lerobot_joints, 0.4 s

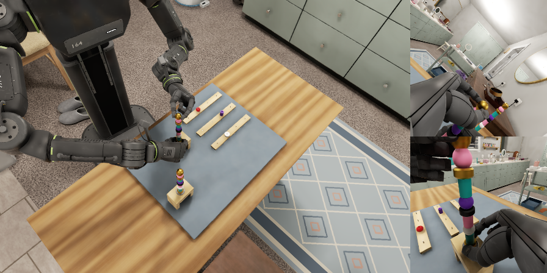R joints 70 28 -90 83 111 -34 6, 509 49 82, -42 50 -76, 75 66 1, 7, tips 23 24 104, 22 49 105, 5 38 52, -8 36 47, -18 35 43. L joints 6 25 -33 132 -25 -44 134, 497 56 224, 62 -78 0, -78 -62 0, 3, tips 13 -29 104, 13 -53 105, 6 -36 54, -8 -33 49, -18 -33 44. Torso joints 752. Base. Camera 873 -192 892, -36 35 -87, 61 79 7
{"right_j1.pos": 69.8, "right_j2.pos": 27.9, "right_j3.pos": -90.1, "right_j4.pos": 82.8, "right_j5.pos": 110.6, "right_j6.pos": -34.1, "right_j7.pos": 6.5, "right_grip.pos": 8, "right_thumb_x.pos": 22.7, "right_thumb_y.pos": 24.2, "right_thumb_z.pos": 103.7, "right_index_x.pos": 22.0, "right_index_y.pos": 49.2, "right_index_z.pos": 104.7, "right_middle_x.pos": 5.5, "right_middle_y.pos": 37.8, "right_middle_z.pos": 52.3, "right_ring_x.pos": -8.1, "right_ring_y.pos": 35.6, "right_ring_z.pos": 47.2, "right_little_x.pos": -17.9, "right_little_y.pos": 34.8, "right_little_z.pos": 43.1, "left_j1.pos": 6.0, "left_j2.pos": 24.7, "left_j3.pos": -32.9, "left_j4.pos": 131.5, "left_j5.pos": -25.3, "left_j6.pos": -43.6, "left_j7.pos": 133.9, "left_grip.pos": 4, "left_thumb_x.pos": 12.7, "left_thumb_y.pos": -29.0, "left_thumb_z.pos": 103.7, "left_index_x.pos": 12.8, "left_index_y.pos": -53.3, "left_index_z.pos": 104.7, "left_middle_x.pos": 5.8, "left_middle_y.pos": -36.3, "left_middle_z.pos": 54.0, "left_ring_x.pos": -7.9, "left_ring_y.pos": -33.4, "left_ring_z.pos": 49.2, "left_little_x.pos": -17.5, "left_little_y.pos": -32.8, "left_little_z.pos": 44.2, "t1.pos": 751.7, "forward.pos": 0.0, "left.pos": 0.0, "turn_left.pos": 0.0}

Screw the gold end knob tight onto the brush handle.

{"right_j1.pos": 69.1, "right_j2.pos": 27.4, "right_j3.pos": -90.7, "right_j4.pos": 82.6, "right_j5.pos": 109.8, "right_j6.pos": -33.3, "right_j7.pos": 6.3, "right_grip.pos": 0, "right_thumb_x.pos": 15.4, "right_thumb_y.pos": 45.2, "right_thumb_z.pos": 96.5, "right_index_x.pos": 16.3, "right_index_y.pos": 31.4, "right_index_z.pos": 96.7, "right_middle_x.pos": 5.5, "right_middle_y.pos": 37.9, "right_middle_z.pos": 52.3, "right_ring_x.pos": -8.2, "right_ring_y.pos": 35.7, "right_ring_z.pos": 47.0, "right_little_x.pos": -17.0, "right_little_y.pos": 34.0, "right_little_z.pos": 43.6, "left_j1.pos": 12.5, "left_j2.pos": 38.1, "left_j3.pos": -34.0, "left_j4.pos": 128.1, "left_j5.pos": -7.1, "left_j6.pos": -29.5, "left_j7.pos": 134.6, "left_grip.pos": 0, "left_thumb_x.pos": 19.8, "left_thumb_y.pos": -69.7, "left_thumb_z.pos": 76.8, "left_index_x.pos": 22.3, "left_index_y.pos": -12.6, "left_index_z.pos": 76.3, "left_middle_x.pos": 5.8, "left_middle_y.pos": -37.3, "left_middle_z.pos": 53.4, "left_ring_x.pos": -8.0, "left_ring_y.pos": -33.9, "left_ring_z.pos": 48.3, "left_little_x.pos": -17.5, "left_little_y.pos": -33.8, "left_little_z.pos": 43.4, "t1.pos": 750.9, "forward.pos": 0.0, "left.pos": 0.0, "turn_left.pos": 0.0}
